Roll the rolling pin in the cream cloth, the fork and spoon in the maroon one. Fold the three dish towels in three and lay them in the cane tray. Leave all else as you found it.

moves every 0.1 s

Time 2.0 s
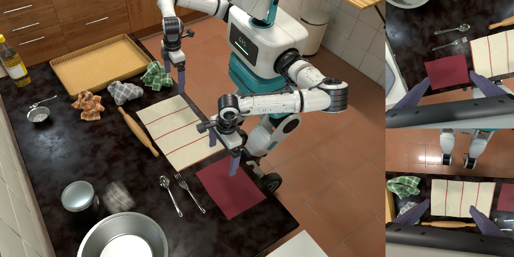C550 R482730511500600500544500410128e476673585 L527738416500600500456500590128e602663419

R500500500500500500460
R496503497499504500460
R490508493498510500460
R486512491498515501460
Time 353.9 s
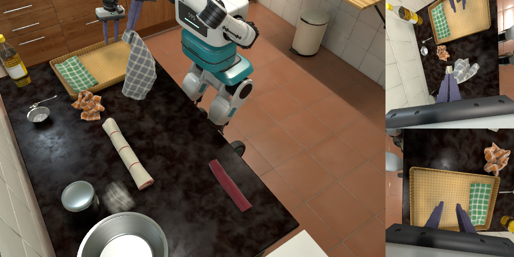C550 R399743601485598491416483449040e416692680 L439681534464591479578541547002e517647504

hold
hold
hold
hold
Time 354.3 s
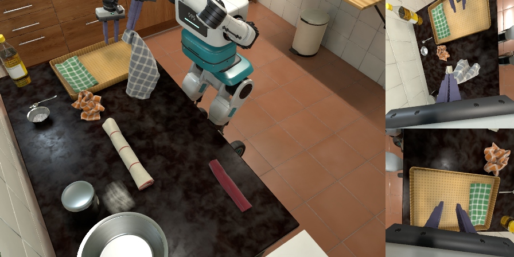C550 R399743601485598491416483449040e416692680 L439681534464591479578541547002e517647504

hold
hold
hold
hold
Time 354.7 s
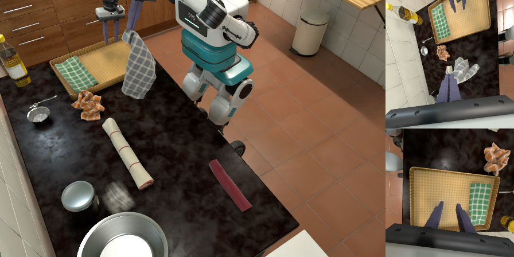C550 R399743601485598491416483449040e416692680 L439681534464591479578541547002e517647504

hold
hold
hold
hold
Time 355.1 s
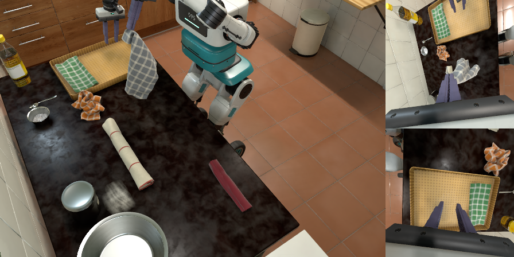C550 R399743601485598491416483449040e416692680 L439681534464591479578541547002e517647504

hold
hold
hold
hold
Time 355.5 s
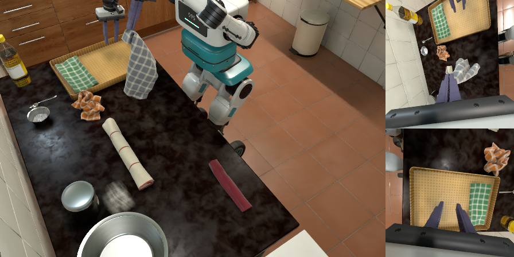C550 R399743601485598491416483449040e416692680 L439681534464591479578541547002e517647504

hold
hold
hold
hold
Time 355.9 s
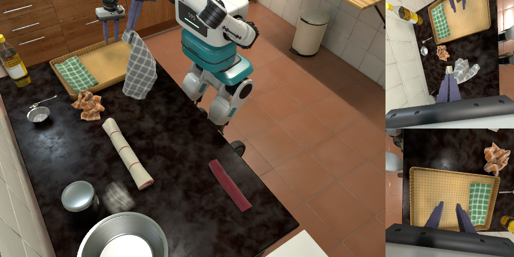C550 R399743601485598491416483449040e416692680 L439681534464591479578541547002e517647504

hold
hold
hold
hold
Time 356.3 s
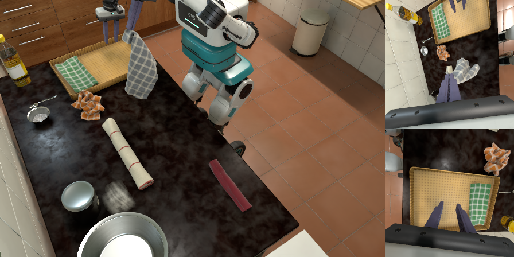C550 R399743601485598491416483449040e416692680 L439681534464591479578541547002e517647504

hold
hold
hold
hold
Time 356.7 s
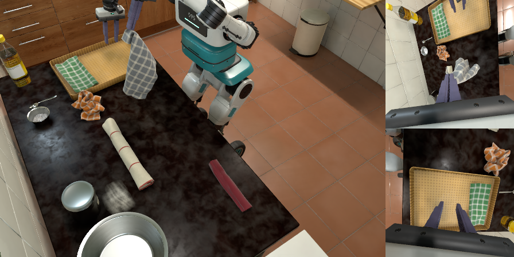C550 R399743601485598491416483449040e416692680 L439681534464591479578541547002e517647504

hold
hold
hold
hold
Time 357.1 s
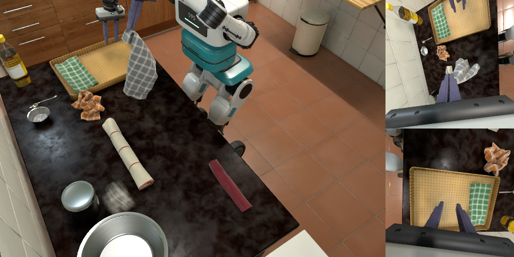C550 R399743601485598491416483449040e416692680 L439681534464591479578541547002e517647504

hold
hold
hold
hold
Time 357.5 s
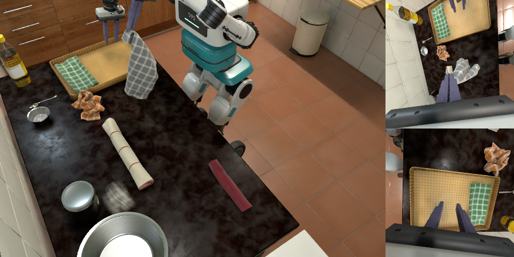C550 R399743601485598491416483449040e416692680 L439681534464591479578541547002e517647504

hold
hold
hold
hold
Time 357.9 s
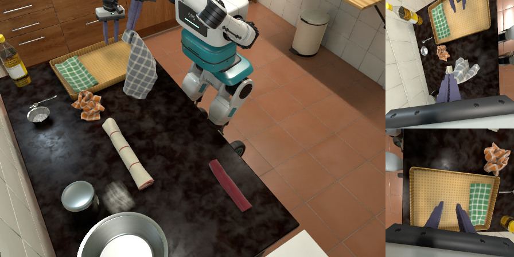C550 R399743601485598491416483449040e416692680 L439681534464591479578541547002e517647504

hold
R503500496 L499512504
R505500492 L499524507500499499500e496505498
R506500490 L499529506501499498500e496507497
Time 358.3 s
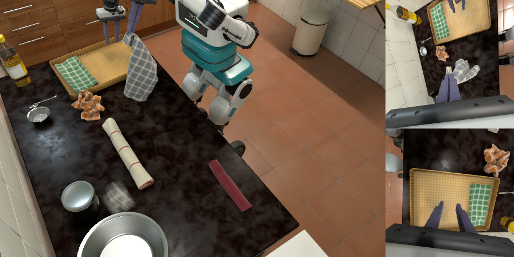C550 R400743599485598491416483449040e415692679 L439686535465591478578541547002e517648503

R506500490 L500527504502500498500e496509494
R507500490 L502526501502500498500e497510492
R507499489 L504525499501500498500e499509491
R507498489501500499500 L506524495501500498500
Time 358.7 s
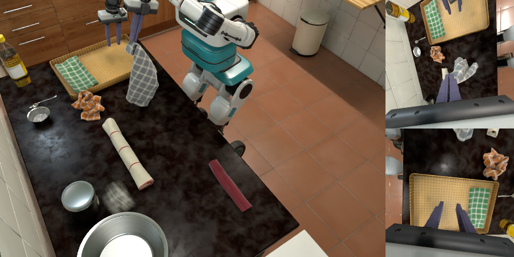C550 R402743595485599491416483449040e413691675 L440698536468593480579538548002e515652500

R506497489 L508523490502500497500
R507497489501500499500 L511522486
R507496489 L512522484501500498500
R507496489500500499500 L512521484501500497500
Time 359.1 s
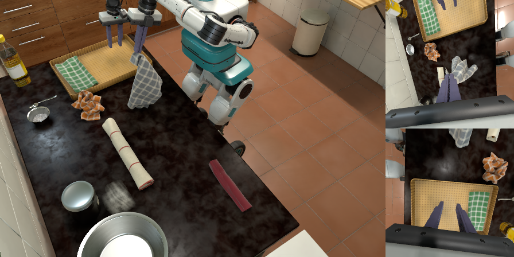C550 R405742590487599492416485449040e410689669 L444708530471594482580534549002e518658493

R506497489500500499500 L511521484502500497500
R507497490501500499500 L511521485
R507497490501500499500 L511521485501500498500e512509487
R507498491 L511520485501500497500
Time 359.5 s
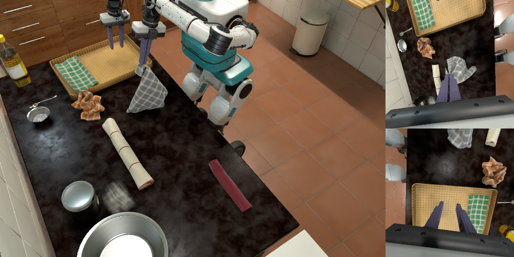C550 R408740585488599493415487449040e409688663 L449717523474595484581530550002e523663486

R507499491500500499500 L511520485501500497500
R507499491 L511520485501500498500
R507498491500500499500 L510519484501500498500
R507498492501500499500 L510519484502500498500
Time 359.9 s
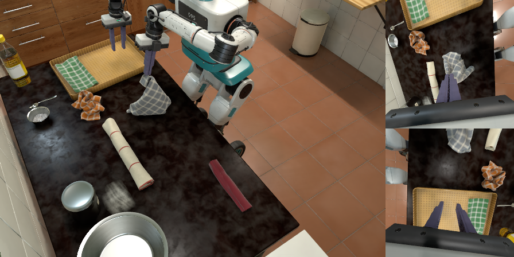C550 R411739581490599494415488449040e407687659 L453726517478596486582527550002e528668481

R507499491 L511519484502500498500
R508499491500500499500e499495491 L512519483501500497500
R508499491500500499500 L511519483
R507498491 L511519484501500498500
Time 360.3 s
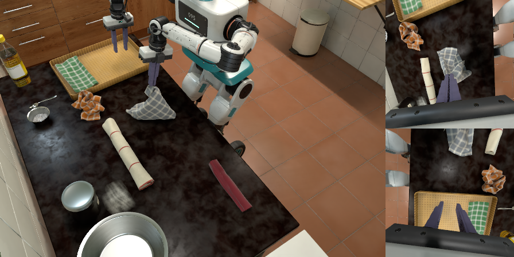C550 R415739577491599494415489449040e407685654 L458735509481597488583523550002e534674477

R508499491501500499500 L511519483502500498500
R508499490 L512519483501500497500
R509499490500500499500 L512518483501500497500e514507495
R509498489500500499500 L511518484
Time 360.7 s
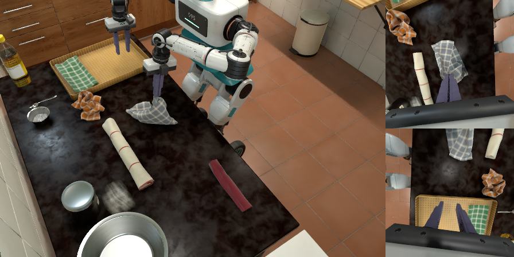C550 R418739573492600495415491449040e406684648 L463743502484598490584519551002e540679474

R509497489500500499500 L511518483501499498500
R510498488501500499500 L512519483501499498500
R510498487501500498500 L512518483501500498500
R511498486501500498500 L512518484501501498500
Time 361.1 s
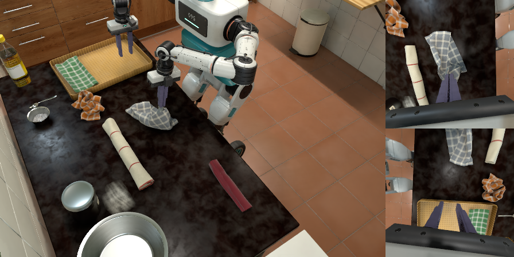C550 R422738568494600496415493449040e406683641 L468750495487599491584516552002e546684471

R511498486501500498500 L511518484501500498500
R512498486e502494483 L512519483501500498500
R512498485501500499500e503493482 L513518483502500498500
R512497484501500498500 L512518483
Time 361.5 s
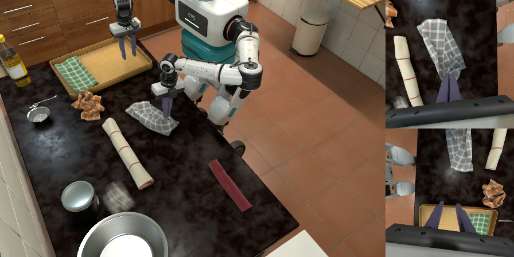C550 R428736561496600498414496448040e407681633 L473759487490599494585512551002e552688470

R512498484 L512517483501500498500
R512499484500500498500 L512517483501500497500
R512499483 L511517482501500498500
R512499482501500499500 L511517482501500498500
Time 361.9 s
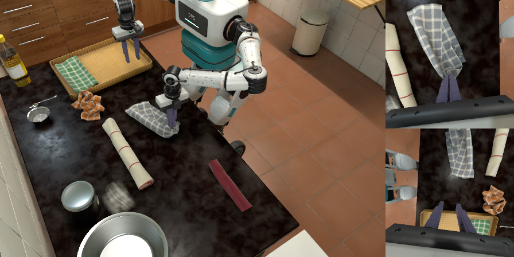C550 R433736554499600499414499449040e409680624 L478767479493600495585508552002e557692469

R513500482501500499500 L512516481502500497500e504502500
R512500482 L512515481503500495500e501501500
R511500483 L511513482503500495500
R507500489 L507509489
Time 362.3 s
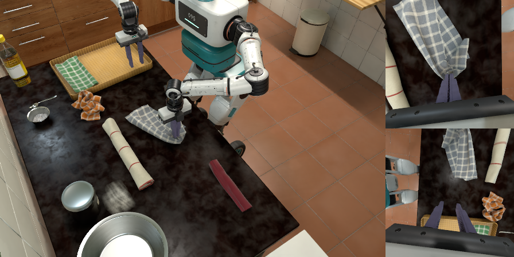C550 R438736546500600500414500448040e411679615 L483774471499600499586501552002e558694469

R502500496
hold
hold
hold
hold
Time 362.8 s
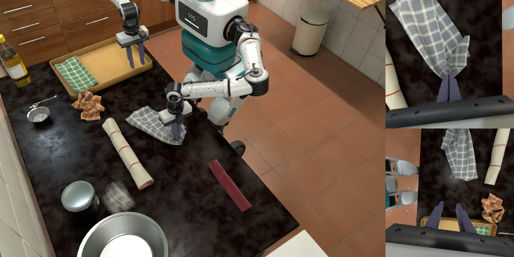C550 R439736545500600500414500449040e412679614 L484774470500600499586501552002e558694469

R500500500
hold
hold
hold
hold
L500500500500500500533
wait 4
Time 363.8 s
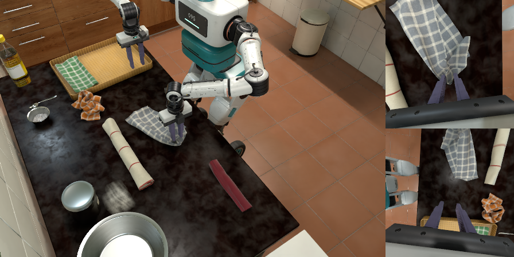C550 R439736545500600500414500449040e412679614 L484774470499600499586501552025e558694469

hold
hold
hold
L500481500
L500462500500500499500
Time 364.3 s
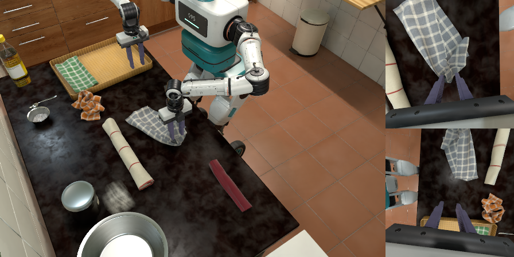C550 R439736545500600500414500448040e412679614 L484769470499600499586501552035e559693469

L499459502
L498464508
L495469520501499500500
L491472531
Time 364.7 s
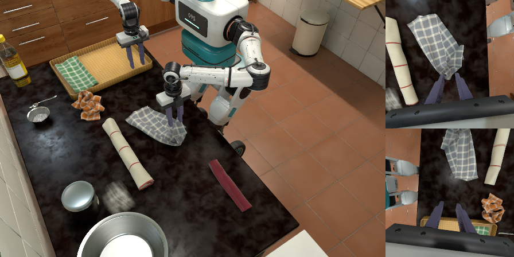C550 R439736545500600500414500449040e412679614 L482753476500600500585500553035e558688470

L487477536e481484503
L485481537
L483485537
L483489534
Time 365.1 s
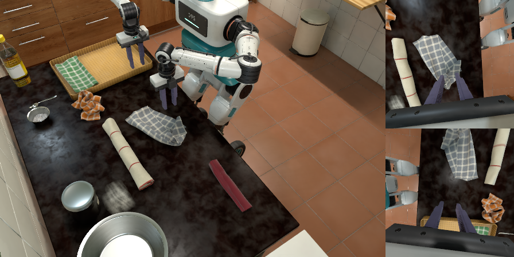C550 R439736545500600500414500449040e412679614 L476745492500600500585500553035e549682471

L489494521
hold
L500500500
hold
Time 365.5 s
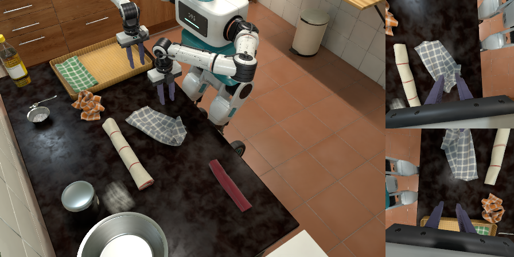C550 R439736545500600500414500448040e412679614 L474744496500600500585500553035e545681472

hold
hold
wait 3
L505511504500501500507
L511522508
